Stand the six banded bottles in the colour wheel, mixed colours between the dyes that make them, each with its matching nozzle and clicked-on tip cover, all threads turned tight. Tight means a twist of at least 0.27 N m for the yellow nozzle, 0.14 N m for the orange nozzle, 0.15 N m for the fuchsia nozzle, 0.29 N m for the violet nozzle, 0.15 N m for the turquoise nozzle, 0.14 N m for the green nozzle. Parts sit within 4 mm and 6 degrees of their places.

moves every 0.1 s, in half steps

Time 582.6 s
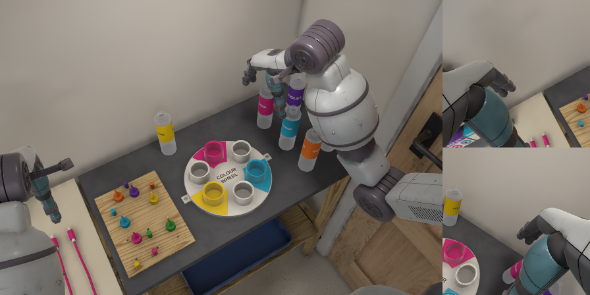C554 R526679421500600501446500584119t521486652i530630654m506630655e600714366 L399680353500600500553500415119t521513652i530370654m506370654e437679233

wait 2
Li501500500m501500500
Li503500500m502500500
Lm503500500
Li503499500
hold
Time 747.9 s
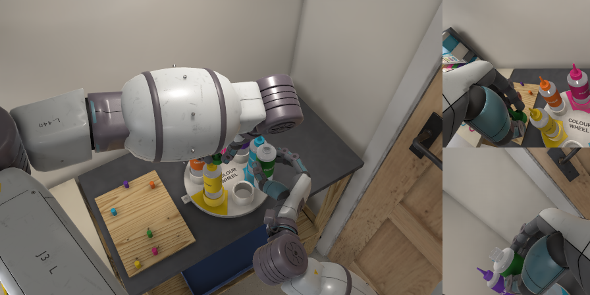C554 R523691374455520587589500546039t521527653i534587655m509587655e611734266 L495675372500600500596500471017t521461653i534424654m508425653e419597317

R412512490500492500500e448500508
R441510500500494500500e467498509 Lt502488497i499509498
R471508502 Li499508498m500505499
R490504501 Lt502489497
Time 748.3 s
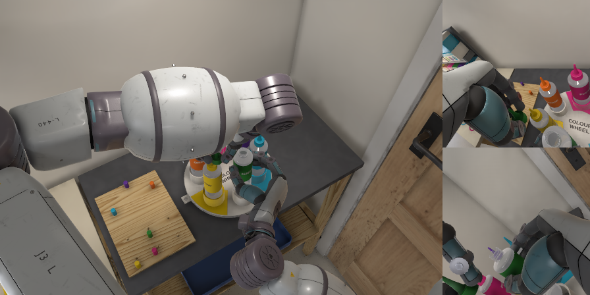C554 R512693374452521585587500549039t521527653i534587655m509587655e603734268 L494675373500600501596500471017t521461653i534424655m508425654e419597317

Li498507498m500504499
R500500500500498500500 Lt501491498i499506498m500503498
R500500500 Lt501493498i499505498
Lt501494499m500502499
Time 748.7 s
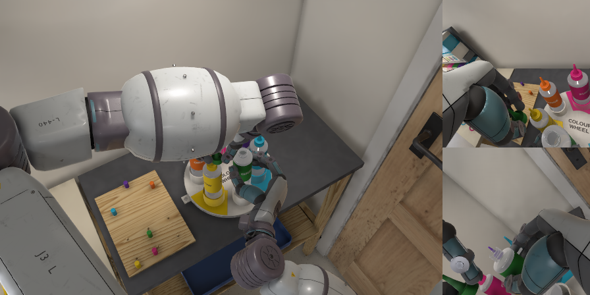C554 R512693374451521585587500550039t521527653i534587655m509587655e603734268 L494675373500600501596500471017t521462653i534424654m508425653e419597317

hold
R503504499 Lt501491498i499506499m500503499
R506512497 Lt501490498
R506526497 L504504500
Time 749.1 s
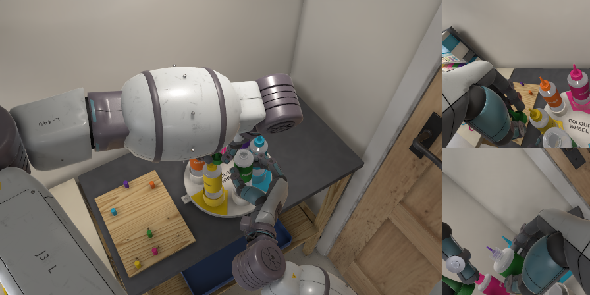C554 R513694373451521585587500550039t521527653i534587655m509587655e604734267 L494675373500600501596500471017t521462653i534424655m508425654e419597317

R505536498 L513508501t501492498i499505498e515488510
R505544503 L530518503t501494498m500502499e532476525
R507548504 L549524506t501496499i499504499m501501500e558456539
R507548504 L562536507t501496499i499503499e567470548
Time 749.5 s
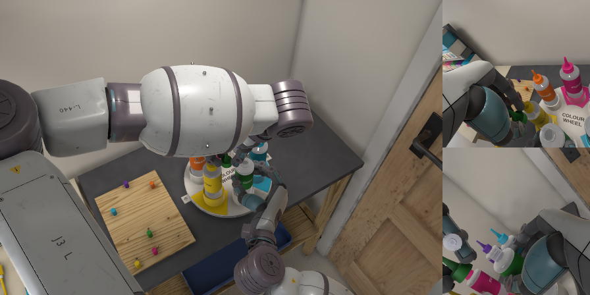C554 R514704374451521585587500550039t521527653i534587655m509587655e607735265 L501680373500600501596500471018t521463653i534424655m509425654e426593322

R505532503 L568532510t502493499i499505499m500502500e567486548
R502524501 L556534506m500502499
L539520503
L520512502t501494499i499504499
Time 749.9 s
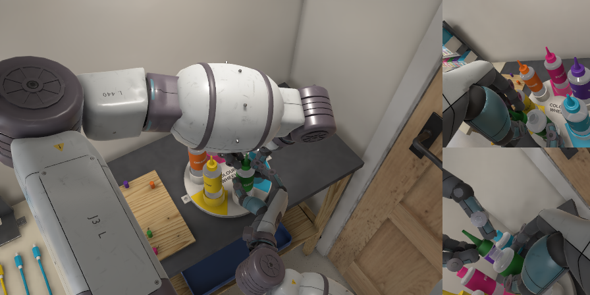C554 R514707374451520585587500550039t522527653i534587655m509586655e609735264 L512685374500600501596500471018t522463654i534424655m509425654e437592330

Lt501496499i499503499m500501500
Lt500497499m499500500
Li499502499
Lt500498499
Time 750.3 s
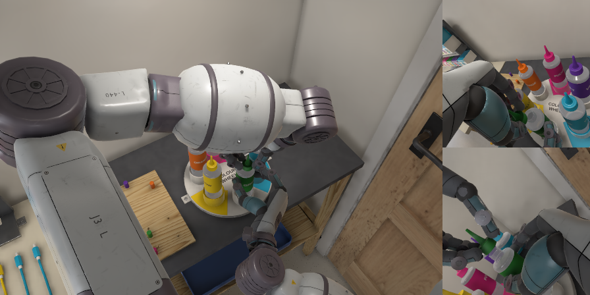C554 R514707374451520585587500550039t522527653i534587655m509586655e609735264 L512685374500600501596500471019t521463653i534424655m508425654e438593331

L501500503t501496499m501500500
L499500511t501495499i500503499m501501500
L497502519t501492498i500505499m501502499
L496506520i499505499m500503499
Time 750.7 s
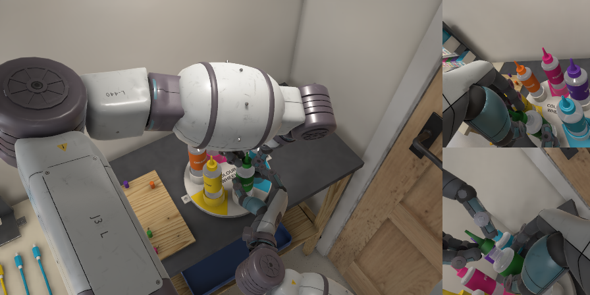C554 R514707374451520585587500550039t522527653i534587655m509586655e609735264 L512685377500600501596500471018t521462653i534424655m509425654e438593331

L499512515
R500502500 L500516509t501494499
L499520502m500502499
L500520500
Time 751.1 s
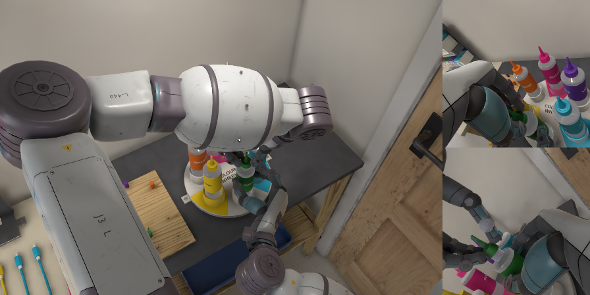C554 R514707374451520585587500550039t522527653i534587655m509586655e609735264 L512689378500600501596500471018t521463653i533424655m509425654e438595332

L500518500t501494499i500504499e507502504
Lt501495499e504498502
Rt500519496 Li500503499m500501500
Lt501496499
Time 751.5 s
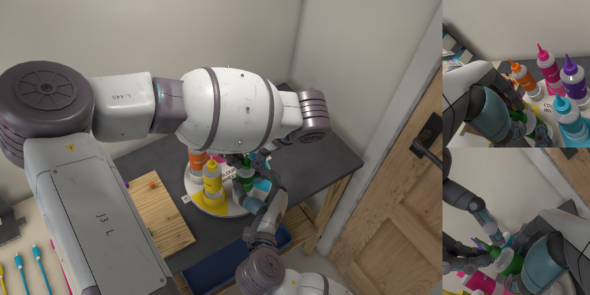C554 R514707374451520585587500550039t522527653i534587655m509586655e609735264 L512690378500600501596500471018t521463653i534424655m509425654e439596332

Li499503499
Lt501495499
L500502500500510500500i499504499
L500502500500530500500t501494499m500502499
L498502499500554500500e468484475
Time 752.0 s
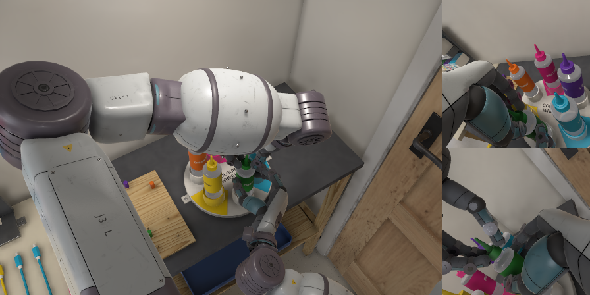C554 R514707374451520585587500550039t522527653i534587655m509586655e609735264 L512690378500600501593500463018t522463653i534424655m509425654e437595331

L497502501501576498500
L500502500501590498500e439476448
L500502500501594498500
L500502500501594498500e427486433
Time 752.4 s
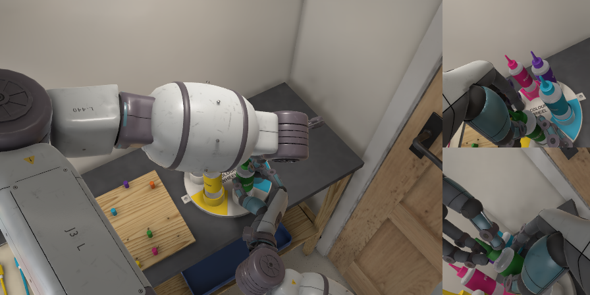C554 R514707374451520585587500550039t522527653i534588655m509586655e609734264 L512690379500600500558500418018t522463653i534424655m509425654e427591322

L500504500501594498500
Rt499519496m500492498 L500500500502596496500t500495499m500501500e425496425
Re498506504 L500502500500596496500
L500502500500592496500
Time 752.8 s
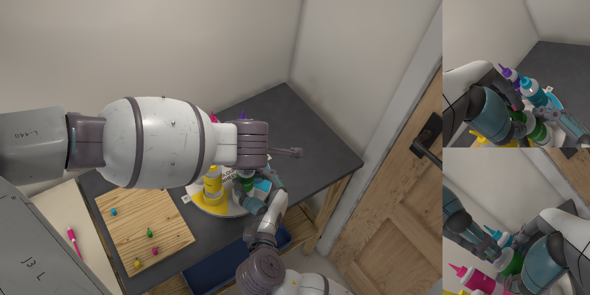C554 R514707374451520585587500550039t523527653i534588655m509586655e609735264 L512691378499600499496499400018t522463653i534424655m509425654e413589309

L501498503500588496500i499503499
L502506501499578497500t500496499e488466475
Rt498518496 L502500501500560496500m500501500
L504500502500544496500
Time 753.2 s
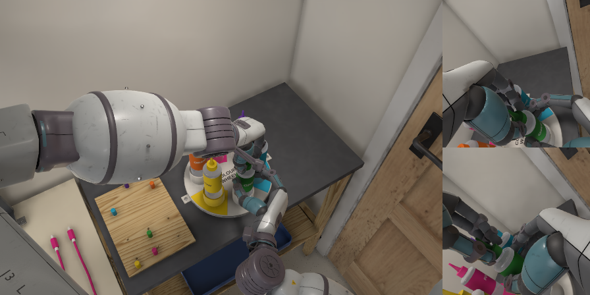C554 R514707374451520585587500550039t522527653i534588655m509587655e609735264 L511691379499600500445499416019t521463654i533424655m509425654e411582303

L504500502499534497500t501494498e533444511
L502500501500532500500t501493498i500504499m500501499
L501500503500532500500m500502499
L501502503500534500500t501490498i499505499m500503499e500508504
